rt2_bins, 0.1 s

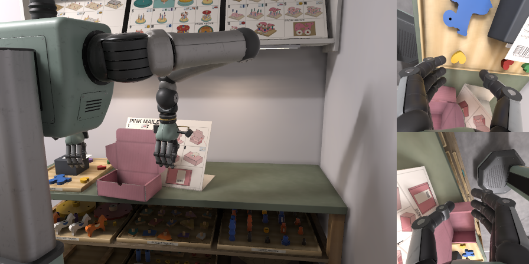R 398 -160 166, 7 3 -100, -100 2 -7, 30, tips 0 -25 145, 23 23 147, 0 23 147, -23 23 147. L 446 302 109, 15 2 -99, 92 36 15, 62, tips 0 40 145, 23 -39 146, 0 -39 147, -23 -40 146. Base. Camera -587 -683 508, 90 37 -21, 38 -93 -2

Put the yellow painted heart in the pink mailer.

0 128 128 128 128 128 128 194 128 128 128 128 128 128 128 128 128 128 128 128 129 127 119 127 137 122 130 128 128 128 128 128 128 128 128 128 128 128 128 128 128 128
